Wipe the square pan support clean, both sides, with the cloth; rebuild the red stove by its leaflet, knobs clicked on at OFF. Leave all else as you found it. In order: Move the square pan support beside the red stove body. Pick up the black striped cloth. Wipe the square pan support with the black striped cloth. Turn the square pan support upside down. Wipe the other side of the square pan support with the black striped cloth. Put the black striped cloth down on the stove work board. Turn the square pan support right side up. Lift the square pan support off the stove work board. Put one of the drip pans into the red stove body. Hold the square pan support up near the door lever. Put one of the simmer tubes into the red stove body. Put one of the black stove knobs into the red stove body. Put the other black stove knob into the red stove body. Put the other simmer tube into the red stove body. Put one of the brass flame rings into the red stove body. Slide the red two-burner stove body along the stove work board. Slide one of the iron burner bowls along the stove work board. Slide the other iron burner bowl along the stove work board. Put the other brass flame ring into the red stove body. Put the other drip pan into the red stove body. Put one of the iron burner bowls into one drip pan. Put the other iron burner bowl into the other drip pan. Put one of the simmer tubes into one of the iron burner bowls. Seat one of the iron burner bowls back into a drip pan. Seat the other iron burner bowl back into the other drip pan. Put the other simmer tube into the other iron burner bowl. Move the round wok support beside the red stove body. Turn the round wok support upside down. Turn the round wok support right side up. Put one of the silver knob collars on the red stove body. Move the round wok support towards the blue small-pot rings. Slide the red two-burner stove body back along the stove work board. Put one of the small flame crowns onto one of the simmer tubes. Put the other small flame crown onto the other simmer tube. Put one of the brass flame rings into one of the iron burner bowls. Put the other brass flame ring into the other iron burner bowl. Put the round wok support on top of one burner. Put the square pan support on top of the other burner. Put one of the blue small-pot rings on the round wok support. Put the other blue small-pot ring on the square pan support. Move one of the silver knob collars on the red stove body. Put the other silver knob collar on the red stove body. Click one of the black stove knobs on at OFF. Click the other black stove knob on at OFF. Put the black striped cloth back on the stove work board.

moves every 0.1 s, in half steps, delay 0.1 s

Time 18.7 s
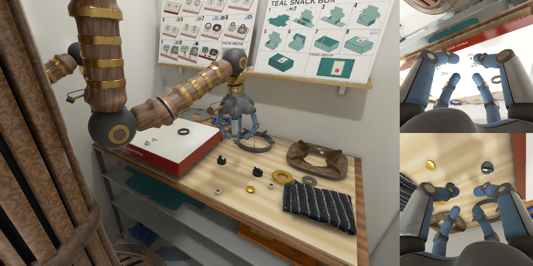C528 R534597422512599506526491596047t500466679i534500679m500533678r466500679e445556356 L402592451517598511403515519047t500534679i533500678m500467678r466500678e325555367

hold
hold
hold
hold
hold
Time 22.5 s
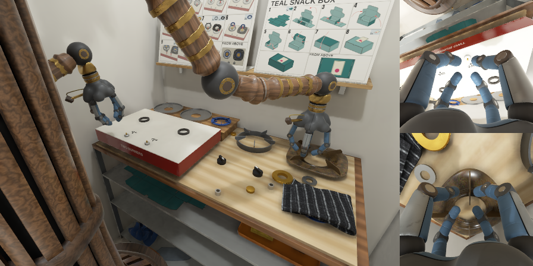C528 R610620429500600500557500582047t500466679i534500679m500533678r466500679e513537393 L401592452517598512403515518038t500529678i529500677m500471677r471500677e325555368

R500528509 Lt500501500i502500501m500498501r498500501
R498524505 Lt500495498i493500497m500507497r507500497
R497522499 Lt500508505i512500507m500488507r489500507
R498514496 Lt500499500i497500500m500503500r503500500
R496508497 Lt500506503i508500504m500492504r492500504
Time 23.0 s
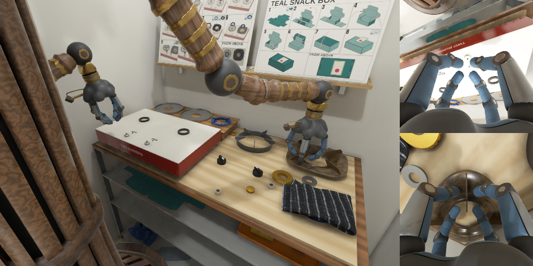C528 R611628430500600500557500582047t500466679i534500679m500533678r466500679e515535395 L401592452517598512403515518030t500526677i524500676m500476676r476500676e325555368

hold
hold
Rt500503500i498500500m500498500r502500500
Rt500505500i495500500m500496500r505500500
Rt500506500
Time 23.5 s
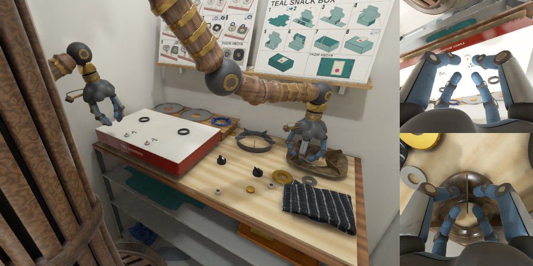C528 R611629430500600500557500582045t500468679i533500679m500533679r467500679e515535395 L401592452517598512403515518039t500530679i529500678m500471678r471500678e325555368

Rt500506500i495500500m500496500r505500500
Rt500505500i495500500m500496500r505500500
Rt500506500i495500500m500496500r505500500
Rt500506500i495500500m500496500r505500500
Rt500506500i495500500m500496500r505500500
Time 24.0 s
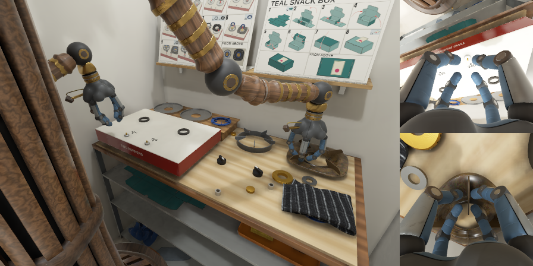C528 R611629430500600500557500582030t500477679i525500679m500527679r474500679e515535395 L401592452517598512403515518039t500530679i529500678m500471678r471500678e325555368

R499500498t500506500i495500500m500495500r505500500
Rt500506500i494500500m500495500r505500500
R499500498t500506500i500500499m500495500r506500500
Rt500506500m500495500r506500500
Rt500506500m500495500r506500500
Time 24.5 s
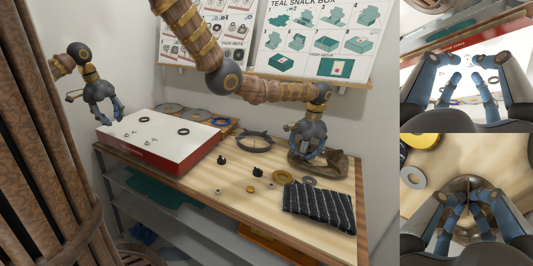C528 R611629430500600500557500582015t500487679i521500679m500521679r482500679e515535395 L401592452517598512403515518039t500530679i529500678m500471678r471500678e325555368

Rt500506499i501500500m500500499r506500499
Rr506500499
Rt500502499r507500499
Rt500501500r507499499
Rr504499498
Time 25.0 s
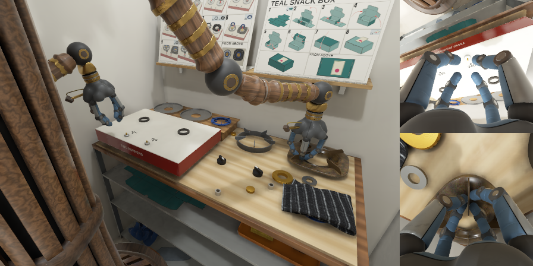C528 R611629430500600500557500582010t500492679i522500678m501521679r487501681e515535395 L401592452517598512403515518039t500530679i529500678m500471678r471500678e325555368

Rt500515490i479500488m499478487r524499483
Rt500529478i461500472m499459470r542499464
Rt500537467i453499458m499451456r552498447
Rt500535469i459496463m496456460r550496449
Rt500531475i465495471m495462468r545496458
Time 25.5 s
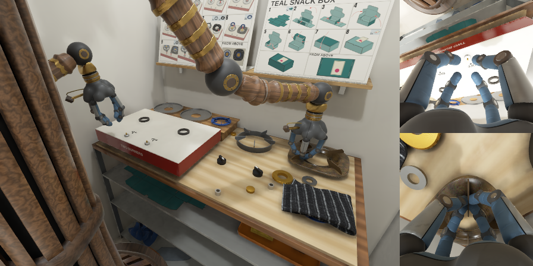C528 R611629430500600500557500582000t500495677i514503674m504514675r491504678e515535395 L401592452517598512403515518039t500530679i529500678m500471678r471500678e325555368

R497488499t500528477i468495475m494465472r542496462
R496478500502498499500t500525481i472495480m494469477r538496468
R489466501502496499500i472494480
R479456502500494500500t500526480m493469477
R461448507500488500500t500528478i470494478m493467474r541496465
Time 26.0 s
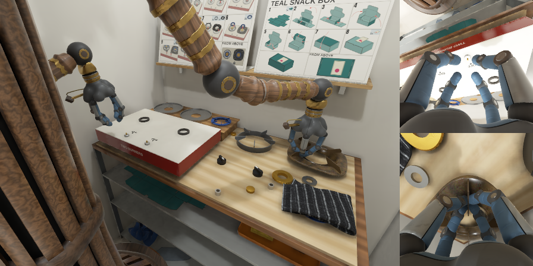C528 R609625431500600500555500583000t500495677i514503674m504514675r491504678e513536394 L401592452517598512403515518039t500530679i529500678m500471678r471500678e325555368

R440442510502482499500t500531474i466494473m493463469r545496459
R420446514502476499500t500534470i462493468m493459464r548496453e438538476
R408452518500470500500t501536468i461493466m493457461r550496450
R404456518500468500500t501536468
R403456521500468500500t501536468m492458462
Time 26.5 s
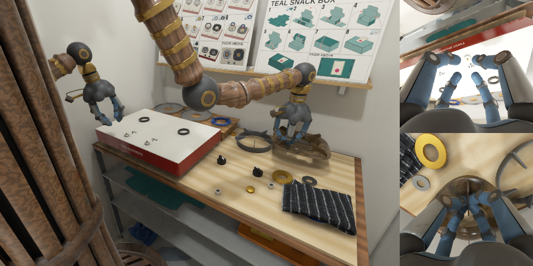C528 R590611435500600500537500593000t500495677i514503674m504514675r491504678e499545389 L401592452517598512403515518039t500530679i529500678m500471678r471500678e325555367

R403458521500470500500
R401460521500470500500
R399466518503468501500t501536467i461492467r549496450
R397474519503468501500
R396482520500468500500
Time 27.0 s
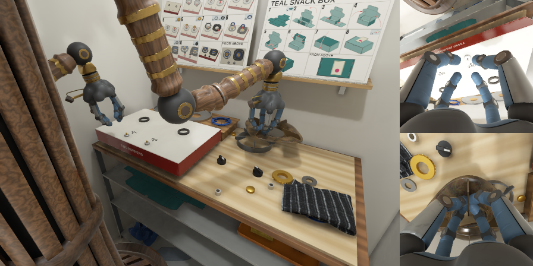C528 R564601440500600500508500600000t500495677i514503674m504514675r491504678e481552383 L401592452517598512403515518039t500530679i529500678m500471678r471500678e325555368

R395490522500468500500t501536467i462492468m491458463
R395496522501468502500t501537466
R395498522503466501500t501537466i462491468m490459463
R395496522502466499500t502537466 L499498498501502497500
R394496521500466500500t502537466 L501498497504502494500
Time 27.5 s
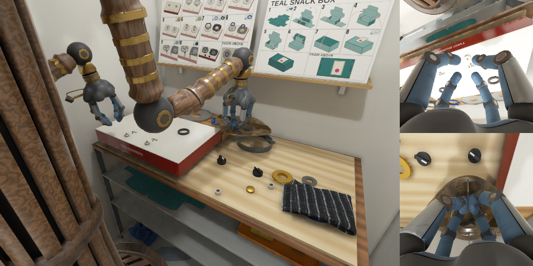C528 R536600447500600500478500597000t500495677i514503674m504514675r491504678e466555376 L401592452517598512403515518039t500530679i529500678m500471678r471500678e325555368

R394496521501466502500t502537466i463491469m490459464 L501498497506504490500
R393498519503466501500t502537465i463490469m489459464 L504498498508508485500
R396498520503466501500t502537465 L508498498511510481500
R396496520503466501500t502537465 L510498497513510478500
R394496521503466501500t502537465i463490470 L510496497512512476500
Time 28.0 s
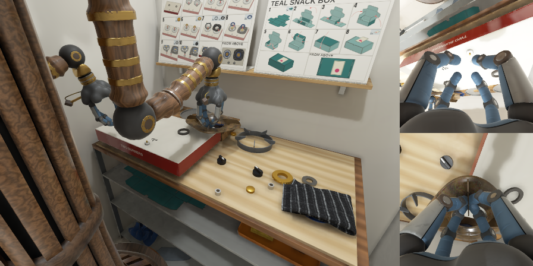C528 R507600453500600500448500585000t500496677i514503674m503514675r491504678e455556368 L403592452530594517407525526039t500530679i529500678m500471678r471500678e321554362

R394498521503466501500t502538465 L508496498512512476500
R396498521501466502500t502538465i464489470m488460465 L508498498514512475500
R396496521501466502500t502538464 L511498499514512475500
R396498520503468501500t502538464i464489471 L511498499514512475500
R397498519503468501500t503538464 L511498499513510473500
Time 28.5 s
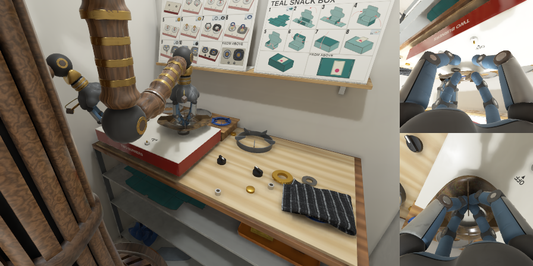C528 R479600459500600499423501564000t500496677i514503674m504514675r491504678e450556364 L407591453552582522418541540039t500530679i529500678m500471678r471500678e313550353

R404500520503470501500t503538464m487460465e489500501 L509502504513508473500
R415504519503474501500t503538463i464488471 L509506513512508476500
R437512512502480504500t503538464i465488472m487460466 L509512522512506476500
R456518507502486504500t503538463 L510516529511502474500
R479522502t503538463m486461466 L508518529509500478500
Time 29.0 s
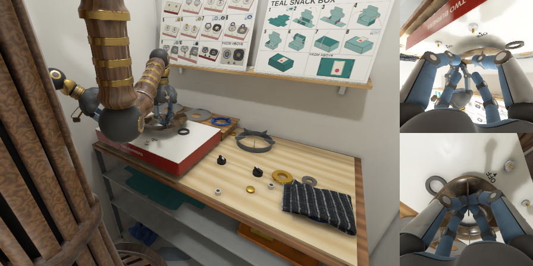C528 R457602464500600499410501544000t500496677i514503674m504514675r491504678e449556364 L411592457571565526433554551039t500530679i529500678m500471678r471500678e308548348

R491522500503498501500t503538463 L506516526508500480500
R499516498t503539463i465487473 L505510518506500486500
R501510497t503539463m485461467 L503506510504500491500
R501506497t503539462 L502504504
R502502499501500502500t503539462i466487472
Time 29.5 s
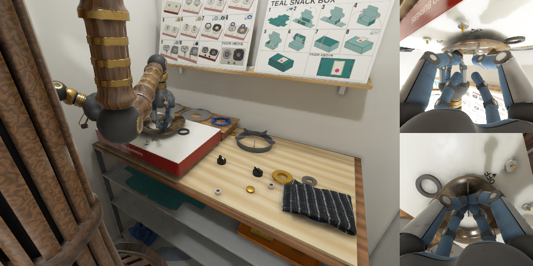C528 R455607464500600500409500542000t500495677i514503675m503514675r491504678e448556362 L412595463580553529441560554039t500530679i529500678m500471678r471500678e308549350

Rt504539462
Rt504539462i466486473 L499498498
Rt504539462m484462468
Rt504539461
Rt504539461 L503500496
R501500497t504539461
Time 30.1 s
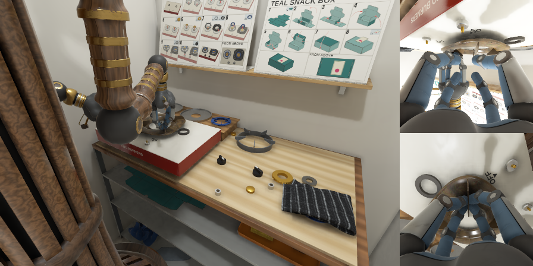C528 R455607465499600500409499542000t500495676i514503675m503514675r491504678e448556362 L412595463580553529441560554039t500530679i529500678m500471678r471500678e308549350

Rt504540461i467486474m483462468
Rt504540461i467485474 L501498497
Rt504540461
Rt504540461m482463469
Rt502523483i481494488m491478486r529497479 L503500501
Rt500500499i499500500m500499500r501500500 L505504504
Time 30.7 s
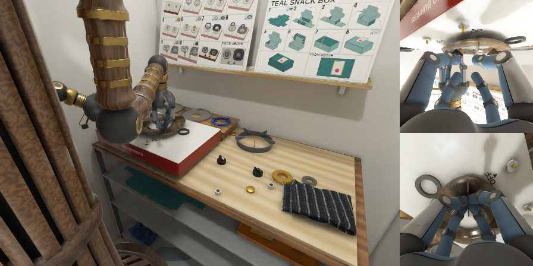C528 R455608464499600500409499542000t500495676i514503675m503514675r491504678e448556362 L413595462580553529441560554039t500530679i529500678m500471678r471500678e308549350

R502494499t500499500i501500500m500501500r499500500 L509508513
R502486499t500499499i501500499m499501499r499500499 L514512522
R506478495t500500499i501499499m499501499r499500499 L516516528
R514470488500502500500t500499499i501499499m499502499r499500499 L520522530500498500500
R531470477500506500500t500495499i505499500m499505500r496500499 L522522529
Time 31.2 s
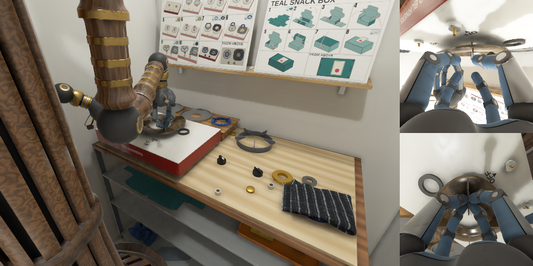C528 R456605464499600500409499542006t500492677i517503675m504517676r487504679e448556362 L416599468580553529441560554039t500530679i529500678m500471678r471500678e311551355

R550478466500508500500t500484501i514499502m498513502r488498500 L520522521
R566490453500510500500t500479502i520498504m497519503r483497501 L518522513
R579502444499512498500t500478502i522498503m498521502r480497501 L517522507
R588510439497514499500t500480501i521499502m498521502r480498501 L514518506
R590512438499514498500t500482501i520499501m499520501r480499501 L511516503
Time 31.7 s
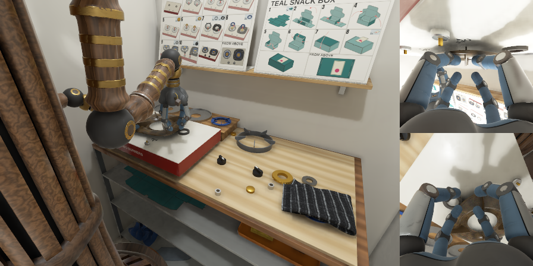C528 R472601453499600500414499550051t500467679i539501678m501538678r469501678e445556356 L421605473580553530441560554037t500528678i528499678m500471678r471500678e316553361

R590512438499514498500t500482500i520500500m499519500r481499500 L507516501498500501500t500498501i498502501m500504500r504500500
R591512440499514498500t500483500i519500500m500519500r481499500 L506516499i499503502
R591512440499514498500t500488500i512500500m500512500e487498496 Lt500501503i499503502m500504500r504500500
R591512440499514498500i505500500m500505500r492500500 Lt500502503i499504502m500504500r504500500
R591510440499514498500i499500500m500499500 Lt500501503i498505501m500504500r504500500
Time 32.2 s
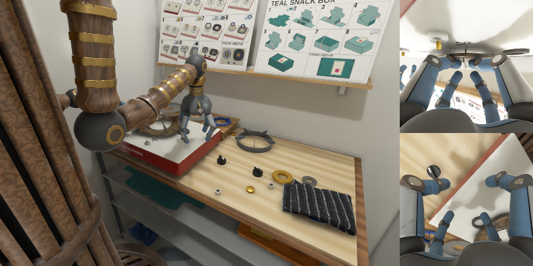C528 R497605436499600500421499561103t500442679i565500679m500564679r442500679e441555352 L422606474579553529440560553025t500520676i523495678m500474679r474500679e318553363

R591510440499514498500i497500500m500497500 Lt500500503i497505501m500504500r505500500
R590510438499514498500i496500500m500496500 Lt500500503i497505501m500505500r505500500
R590512438499514498500i496500500 Lt500499502i497505501m500505500r505500500
R591512440499514498500 Lt500499502i496505501m500505500r505500500
R591510440499514498500 Lt500498502i496505501m500505500r505500500
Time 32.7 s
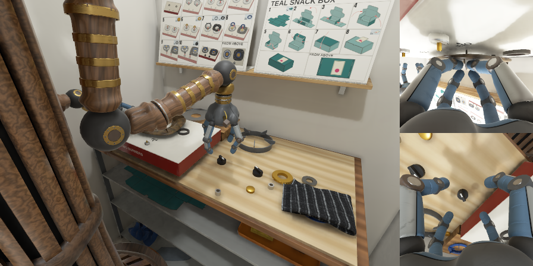C528 R522608420499600500430499571100t500441679i561500679m500560679r440500679e443555354 L423607474579553529440560553013t500514677i517495678m500481679r481500679e318554363

R590510438499514498500 Lt500498502i496505501m500505500r505500500
R587510438499514498500 Lt500503501i496504500m500505500r505500500
R588510439499514498500 Li501503500m500506500r506500500
R590510438499514498500 Lm500506499r506500499
R590510438499516498500 Lm500502499r507500499
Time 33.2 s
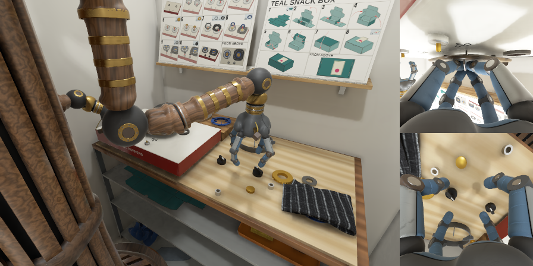C528 R546611403499600500440499580100t500441679i560500679m500560679r440500679e452556360 L423607474580553529440560553006t500512678i513498679m500487680r487500680e318554363

R588510439499514498500 Lt500488493i479502487m500522485r522500485
R588510439497514499500 Lt500474482i460502469m500540467r540500466
R588510439496514497500 Lt500465471i449502451m501552449r551500447
R588508439498514496500 Lm501550450
R588508439499514498500 Lt500467473i452502453
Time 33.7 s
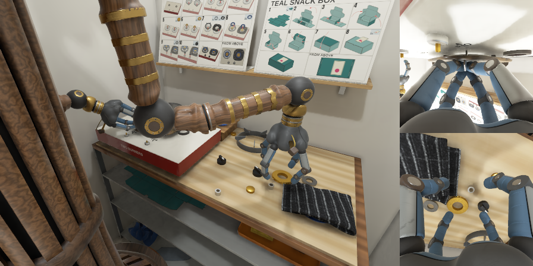C528 R571615387499600500451500587100t500441679i560500679m500560679r440500679e468556369 L423607474580553529440560553001t500510676i510498677m499489678r490500679e318554363

R588508439499514498500 Lm501549451r550499449
R585510443498514496500e575482515 L496502497
R575512448498512496500
R558514459498510496500
R538514474
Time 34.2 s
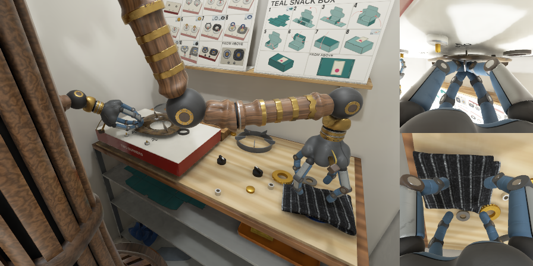C528 R593619372499600500462499592100t500441679i560500679m500560679r440500679e489551375 L423607474580553530440560553000t500509676i510498677m499489678r490500679e318554363

R520512486
R508506494499502498500
hold
hold
Li452502454m502549452
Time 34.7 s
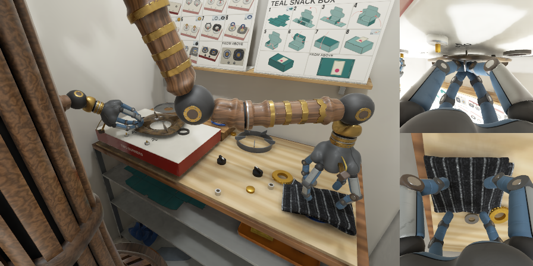C528 R598621369499600500464500593100t500441679i560500679m500560679r440500679e494549376 L423607474580553529441560553000t500509676i510498677m499489678r490500679e318554363

hold
hold
hold
R495498498
hold
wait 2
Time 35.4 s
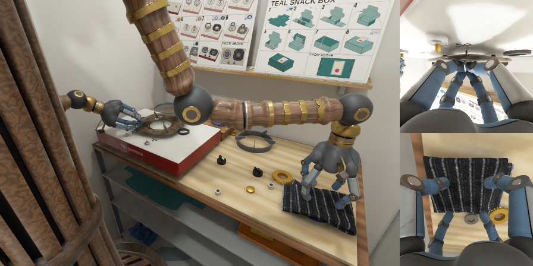C528 R597621369500600500464500593100t500441679i560500679m500560679r440500679e494549376 L423607474580553529441560553000t500509676i510498677m499489678r490500679e318554363

R501504493t500501500r501500500
R504514487t500509498i488500498m500488498r512500498
R507518483t500503500i498500500m500498500r502500500
R505516484t500506499i492500499m500492499r508500499
R502508490t500498501i502500501m500502501r498500501
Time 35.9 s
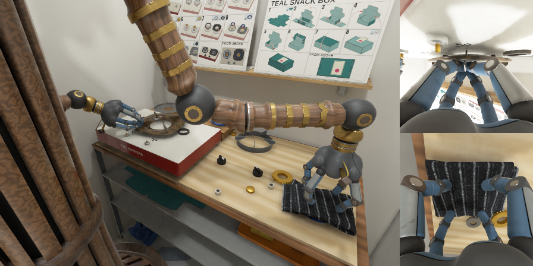C528 R599624366499600500464500593089t500446678i555500678m500554678r446500678e495549375 L423607474580553529441560553000t500509676i510498677m499489678r490500679e318554363

hold
hold
R497498499
hold
R499500498
R499500498 Lt500467472m503549452r550498448
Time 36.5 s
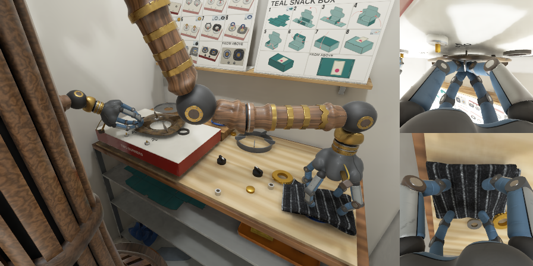C528 R599625366500600500464500593091t500445679i556500679m500555679r445500679e496549375 L423607474580553529441560553000t500509676i510498677m499489678r490500679e318554363

R499502498
R497506499
R497508499
R497508499
R499508498
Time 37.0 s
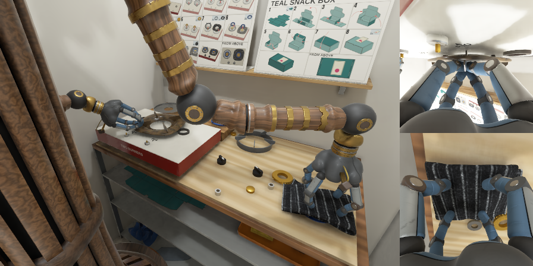C528 R599627366500600500464500593091t500444679i556500679m500555679r445500679e496549375 L423607474580553529440560553000t500509676i510498677m499489678r490500678e318554363

R499510498
R497510499
R496512497 Li453501455m503549453
R499498498i501499500 L499498498500500500500
Rm500502501
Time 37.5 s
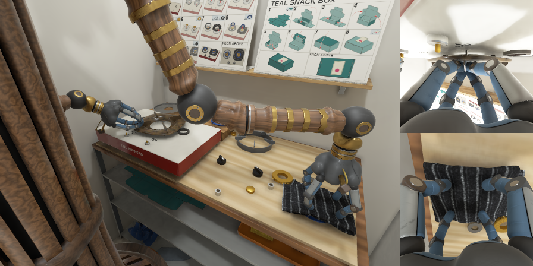C528 R599629366499600500464500593091t500445679i555501678m500555678r445500679e497548375 L423607474580553529441560553000t500509676i510498677m499489678r490500678e318554363

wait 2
R496500497
hold
Rt500502500i499499501m499499500r502500500 Lt500468474i454501458m504547456r549498451
Rt500505500i496499501m500495500r505500500 Lt500473479i460501466m504542465r544497460
R496502497t500505500i496499500 Lt500476483i464501472m504537471r539497466
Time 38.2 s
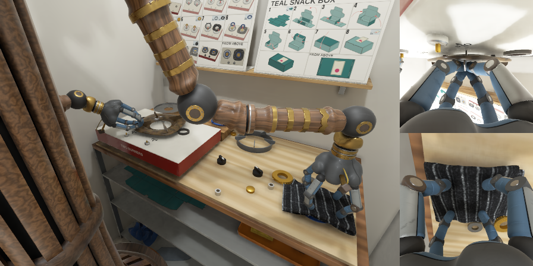C528 R599628366499600500464500593091t500445679i555501679m500555679r445500679e496548375 L423607474580553529441560553000t500509676i510497677m499489678r490500678e318554363

R496504497t500505500i495499500m500495500r505500500 L497500499
Rt500505500i494499500m500495500r505500500
Rt500505500m500495500r505500500
Rt500506500i495500500m500495500r506500500
Rt500506500i495500500m500495500r506500500
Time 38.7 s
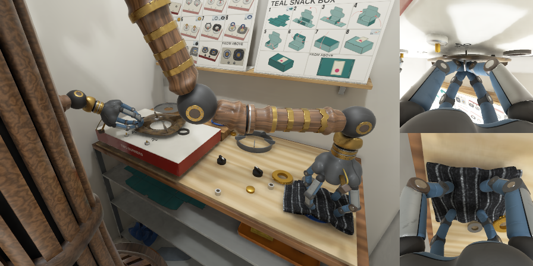C528 R599629365499600500464500593077t500453679i550500679m500549679r452500679e496548375 L423607474580553529441560553001t500509676i510497677m500489678r490500679e318554363

Rt500506500i495500500m500495500r506500500 Lt500473479i459501466m504542464r544498460
Rt500506500i495499500m501495500r506500500 Lt500470475i455501460m504546458r547498454
Rt500506499i495499500m501495500r506500499 Lt500467471i452501454m504550452r550498447
R497504499t500506499i495499500m501495500r507500499
Rt500506499i495500500m500495500r506500499 Lt500467472m504549453
